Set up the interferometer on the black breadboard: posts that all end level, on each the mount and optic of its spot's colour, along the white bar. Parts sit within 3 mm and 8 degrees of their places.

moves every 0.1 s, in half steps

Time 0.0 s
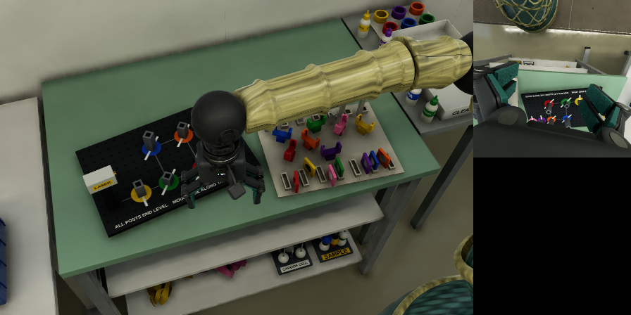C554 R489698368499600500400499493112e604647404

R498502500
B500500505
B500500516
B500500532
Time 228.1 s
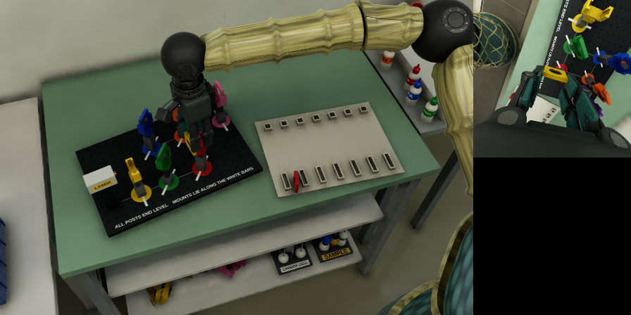C554 R470707413501600499452501588040e593648426

R391504485502502502500
R391506485502504502500
R393510487
R409524488
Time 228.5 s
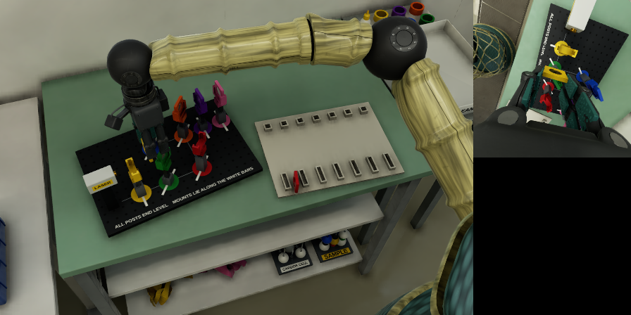C554 R447709409501600499454501589040e570651418

R428536492502502502500
R458536498
R482528500
R498514502500500502500
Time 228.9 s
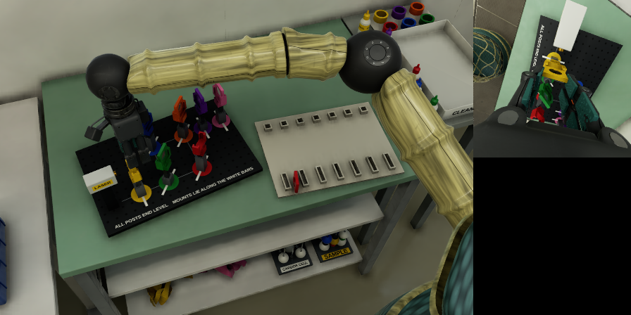C554 R438715408500600500455500589040e559656414

hold
hold
R502504502
hold
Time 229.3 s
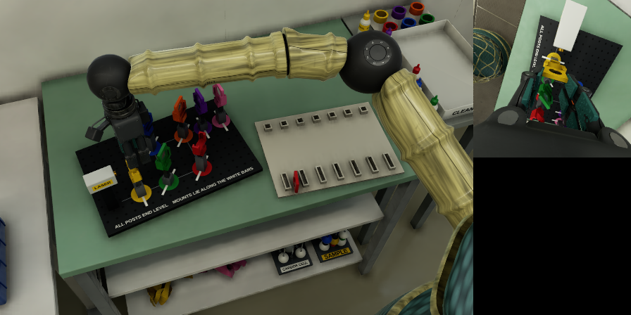C554 R438715408500600500455500589040e559656414

hold
hold
R502508502
R502512502502498500500
R502514502
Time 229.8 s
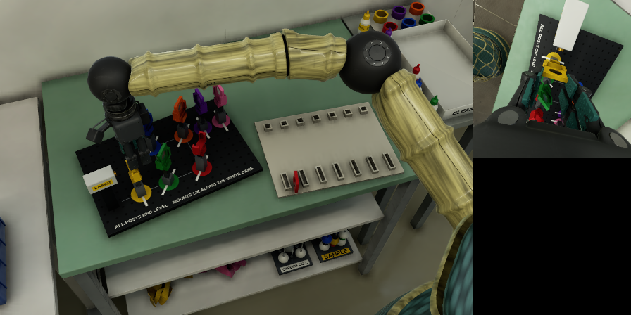C554 R438717408500600501454499589040e559656414

R502512502
R502512502
R502512502
R502512500
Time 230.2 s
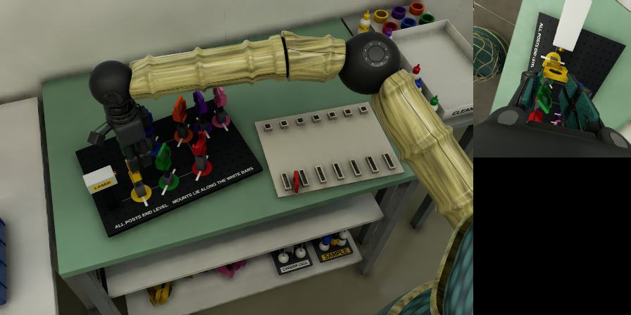C554 R438719408500600501454499589040e559657415

R502510500
R502512500
R502512502
R502512502
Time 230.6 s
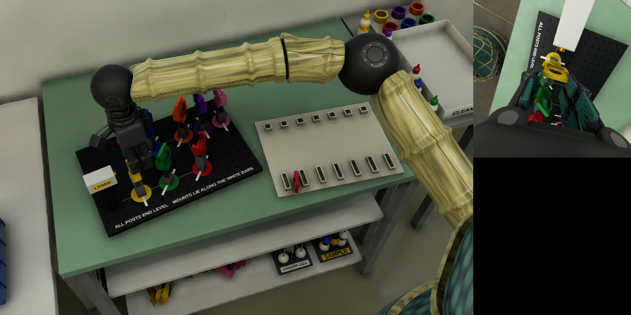C554 R438721408500600501454499589040e559658415

R502512500
R502512500
R502508500
hold
hold
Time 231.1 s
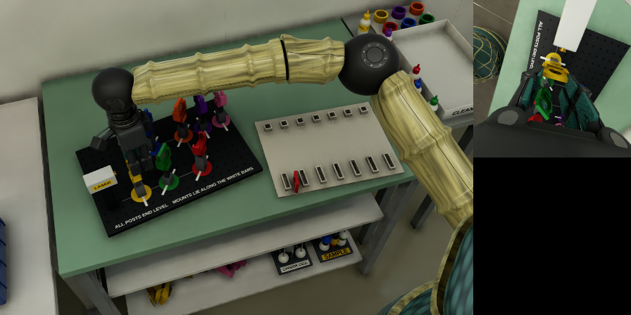C554 R438723408500600501454499589040e559659416

R502504502500500498510
hold
hold
R502502500
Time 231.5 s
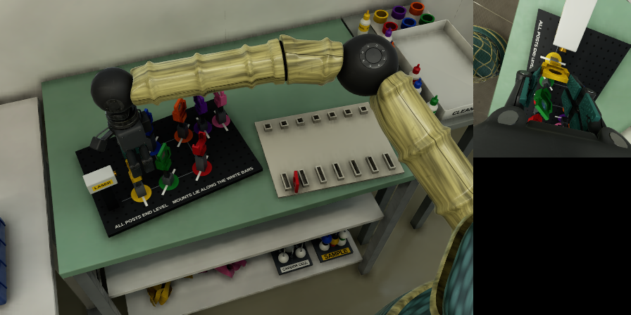C554 R438723408500600501454500589050e559659416

hold
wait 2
R502492502
R502478500
R502462500
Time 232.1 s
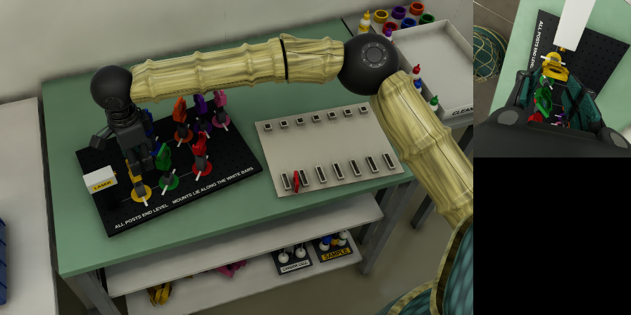C554 R438721408500600501454500589050e559658415

R508456501
R528468503500504500500
R552486503500506500504
R580496504500510502500
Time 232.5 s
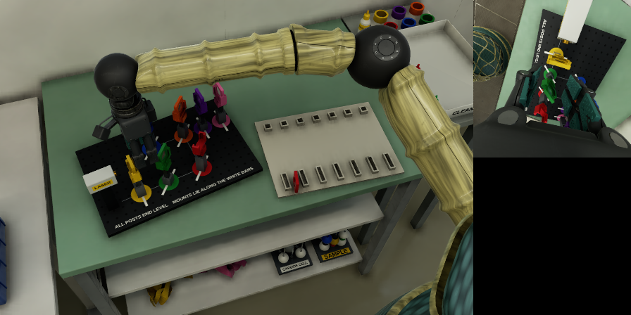C554 R444714408500600501456499590051e564654416

R600500504498512502500
R612502504498514500500
R612502504498514500500
R614502504498514498500
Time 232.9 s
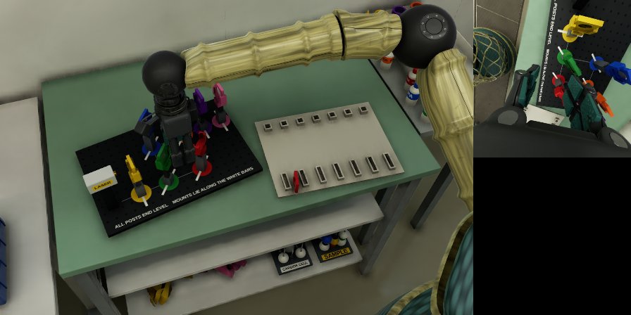C554 R466714409499600501465499594054e586649424

R616504506498514498500
R614514506498514500500
R610526504498512500500
R606540505500512498500
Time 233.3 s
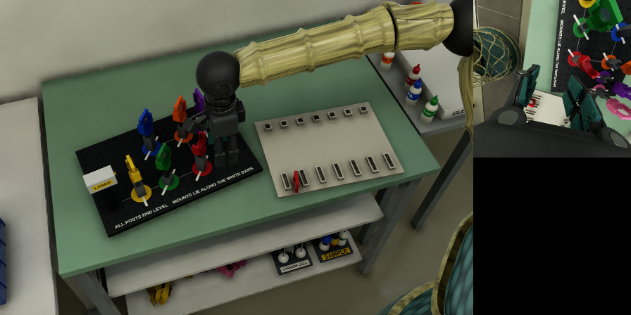C554 R490716410499600501475499597054e610647429

R602552505500512498500
R598560504498512498500e589526517
R596562504498512500500
R596564504498512500500
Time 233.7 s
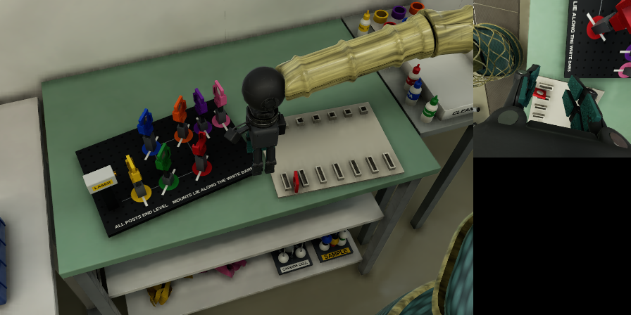C554 R512728411499600501484499599054e630651432

R594562504498512500500
R590560503500510498500
R584554505500510498500
R564540503
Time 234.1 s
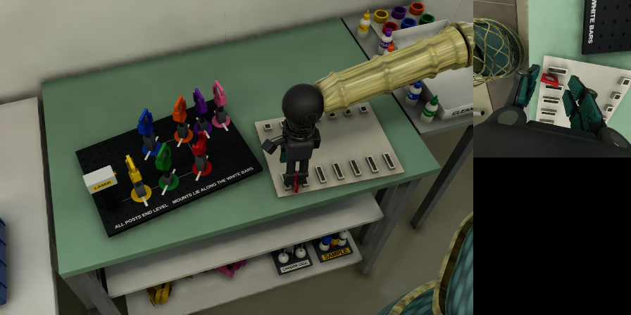C554 R531740412499600501492499600054e648657433

R540526502498504500500
R518514502
R504506500500502498500
hold
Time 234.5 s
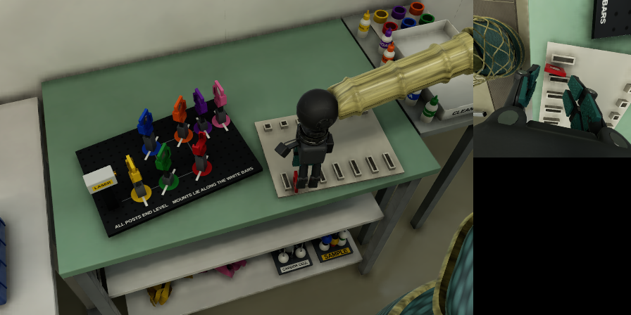C554 R537743412499600501494499600054e653658432

R498502502
hold
hold
R498504502
hold
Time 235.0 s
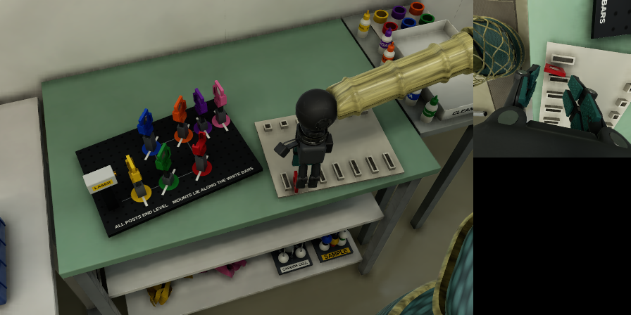C554 R537743412499600501494499600054e653658432

hold
hold
R498510502500498500500
R498518502
R500522502
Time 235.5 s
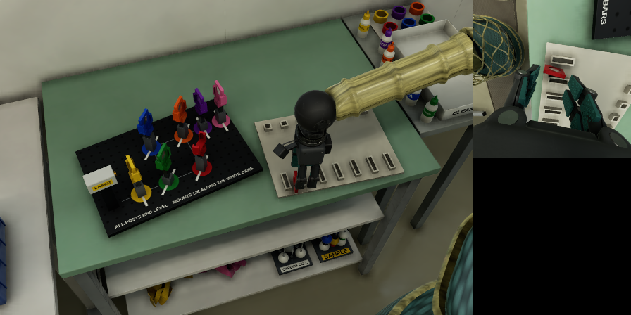C554 R537745412499600501493499600054e652659433

R500522502
R500520502e497512506
R500518502e497514506
R500514502e498506502
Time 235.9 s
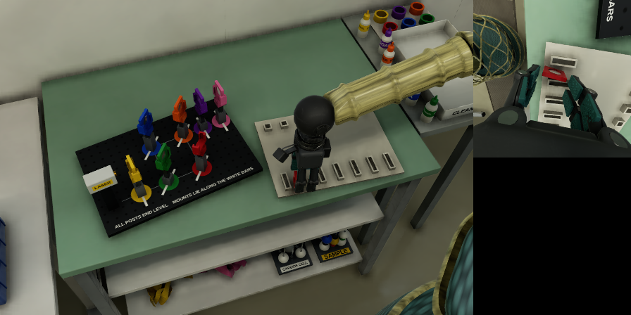C554 R537749413500600501493499600054e652661434

R500510500e498502500
hold
R500504502500498500483
hold
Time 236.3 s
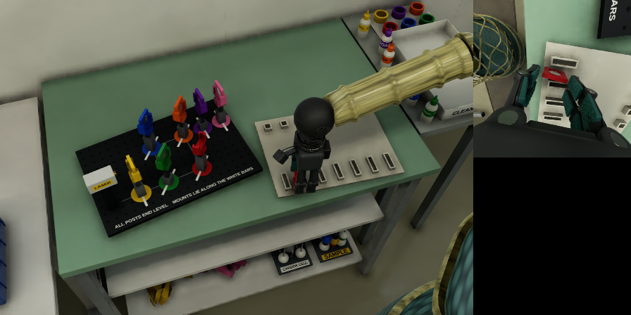C554 R537750412499600501493499600050e651662434

hold
hold
hold
R498502500500500500496
hold
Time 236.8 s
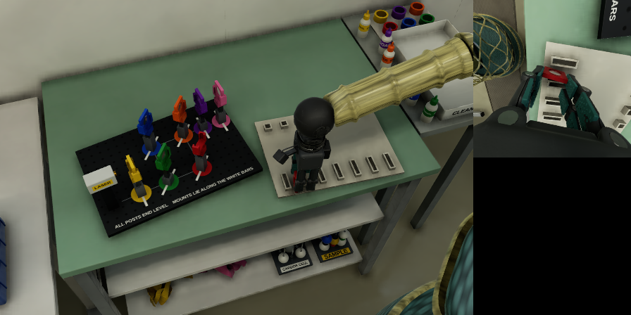C554 R537750412499600501493499600040e651662434

R500504502
hold
hold
hold
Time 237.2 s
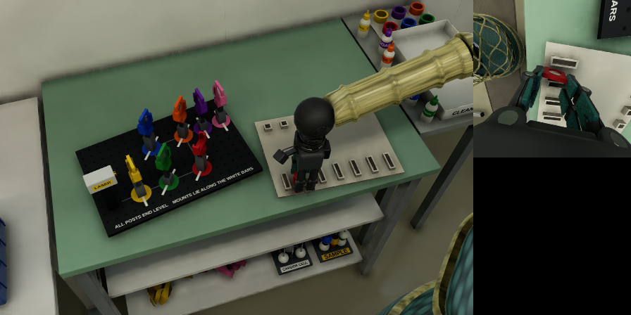C554 R537750413499600501493499600040e651662434

R500492500
R498480502
R496462502500502500500
R490446503
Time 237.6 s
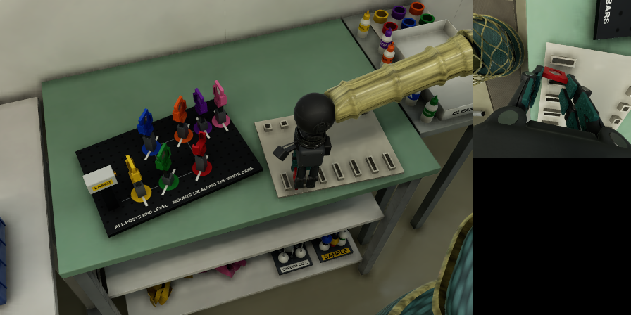C554 R536745413499600501493499600040e652659433

R469436507500506500500
R446434512500510498500
R428438517500514498500
R416440519500516500500
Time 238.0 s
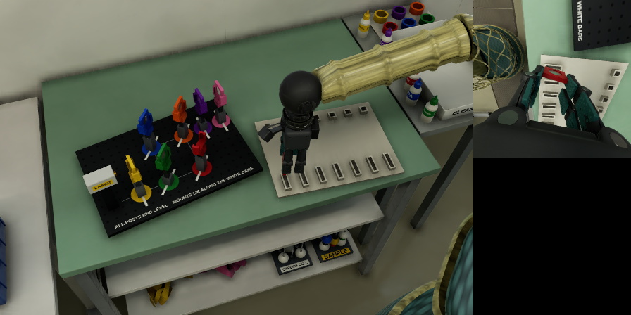C554 R528732414500600501498499600040e643651431

R412442519500516502500e422474496
R409444521500516502500
R407450520500518502500
R405458520500518500500
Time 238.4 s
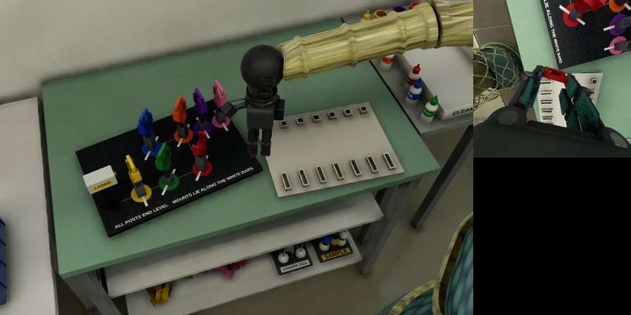C554 R506717418500600500513500599040e626646429

R401474522500518500500
R399488524500518502500
R405500522502518502500
R418504519502516502500
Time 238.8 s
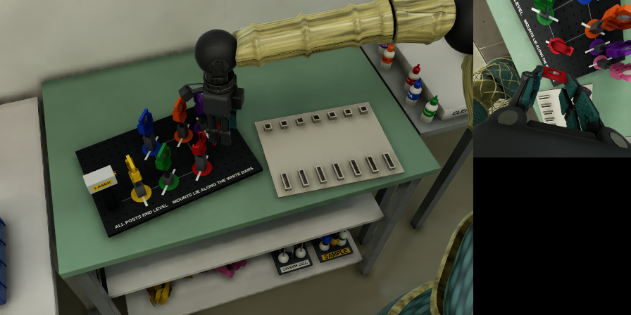C554 R485713422500600499526500597040e605644426

R442504514502512502500
R469504511
R489510507500502502500
R498514504
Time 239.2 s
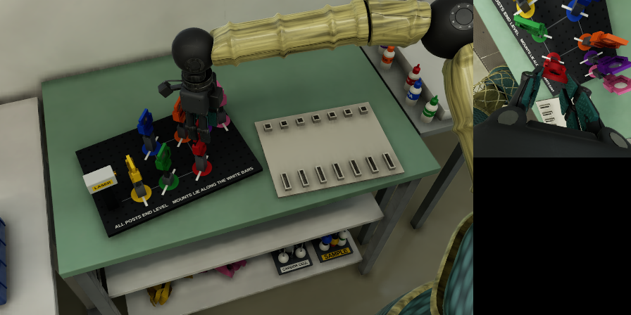C554 R476714424500600500532500595040e597645425

R502512502
R502506500
hold
hold
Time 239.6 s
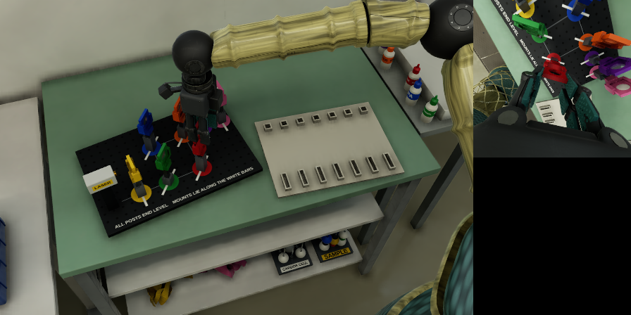C554 R476715424500600500531500595040e596645425

hold
hold
hold
R504502500
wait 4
R502506502
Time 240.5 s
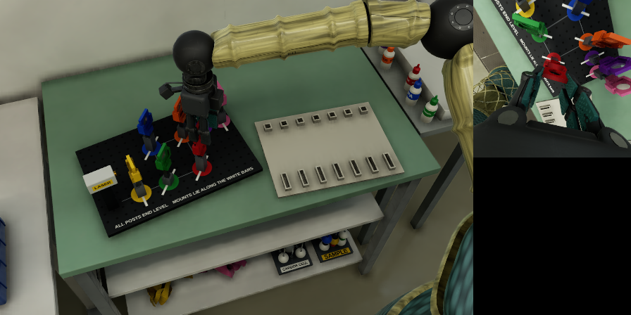C554 R476715424500600500531500595040e597645425

R502510502502498500500
R502512502
R502512502
R504512502500498500500
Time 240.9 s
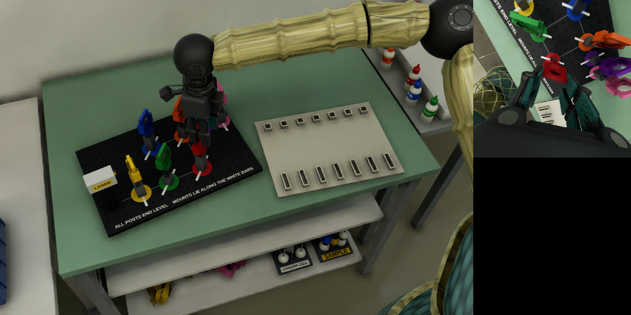C554 R476717424500600501531499595040e597646425

R504512500
R502512500
R500512500
R500512500
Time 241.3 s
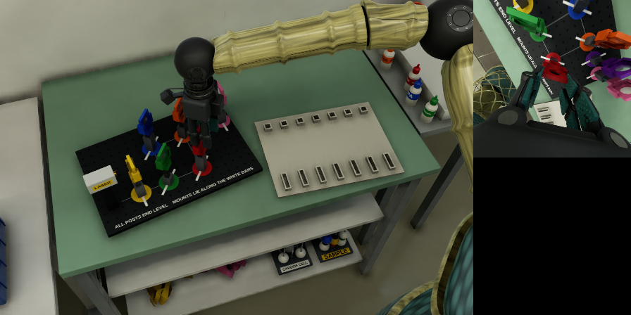C554 R476719424500600501530499595040e596647426

R502512502
R502512502
R502514500
R502514500
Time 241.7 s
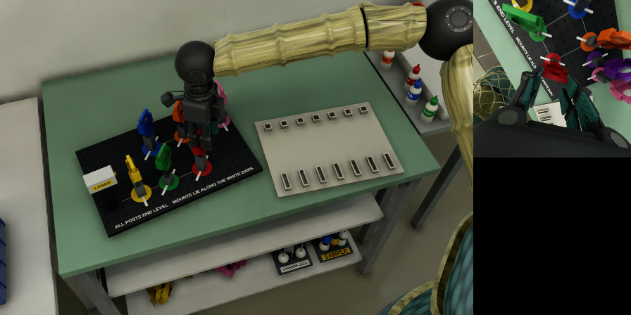C554 R476722424500600501530499595040e596648426

R502512502
hold
hold
hold
R502504500500500500510
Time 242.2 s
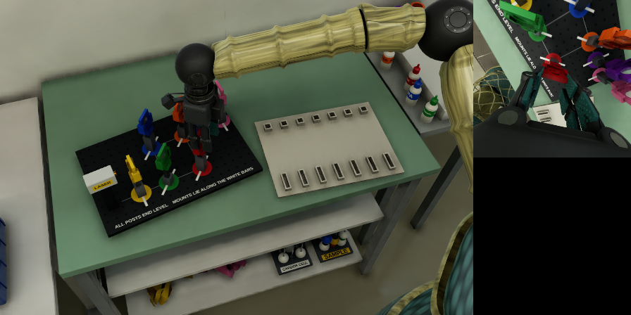C554 R476723424500600501530499595040e596648427

hold
hold
hold
hold
hold
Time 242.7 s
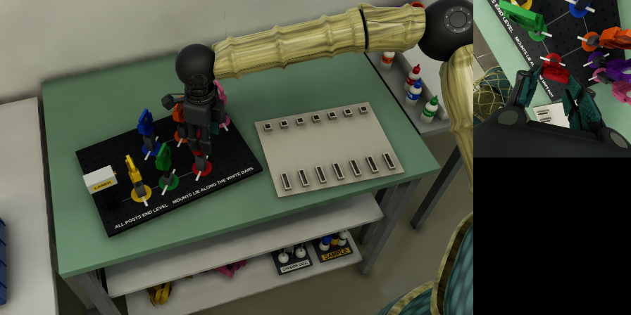C554 R476723424500600501530499595050e596648427

R502492502
R502478502
R504458500
R512442497500500500520
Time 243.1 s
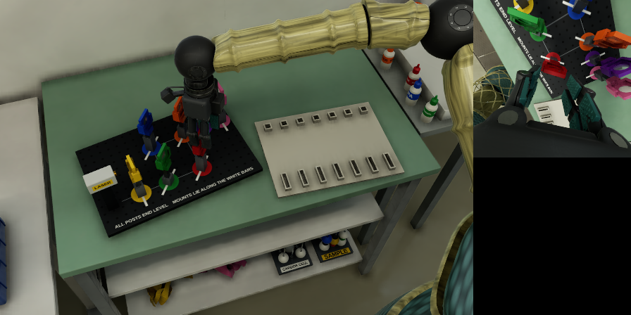C554 R477716424500600501530499595050e597646426

R535432494
R557432490
R576446488
R582460486
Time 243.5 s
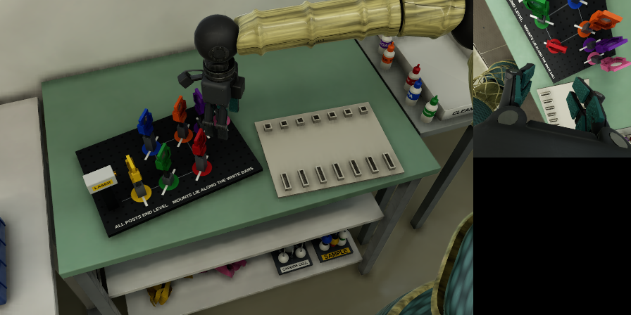C554 R490703422499600501530499595070e609639424

R564478489
R539494492500500498500
R516504498
hold
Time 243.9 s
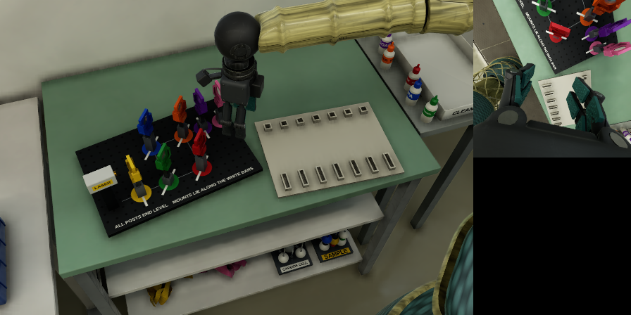C554 R497701420500600502530499595070e618637423

hold
hold
R504502502
hold
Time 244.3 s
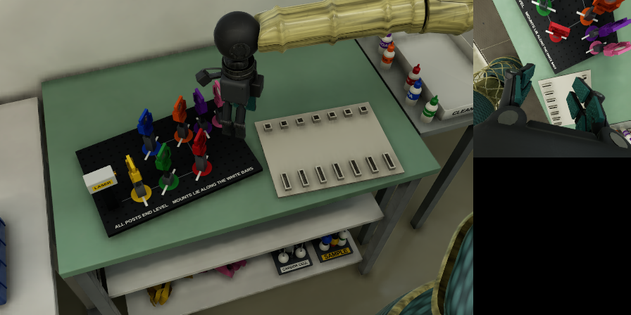C554 R497701420500600501530499595070e618637423

hold
hold
hold
hold
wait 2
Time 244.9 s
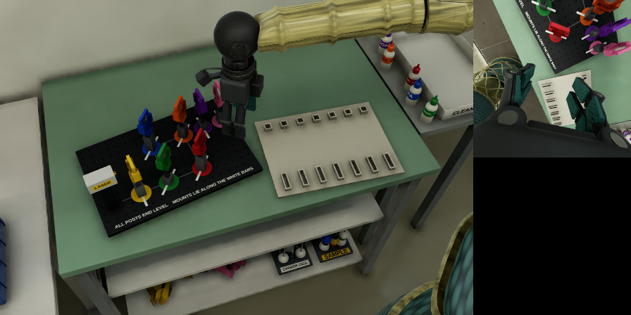C554 R497701420500600501530499595070e618637423

hold
hold
hold
hold
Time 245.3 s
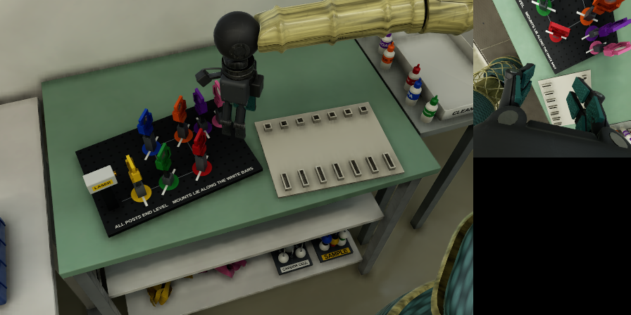C554 R497701420500600501530499595070e618637423

done
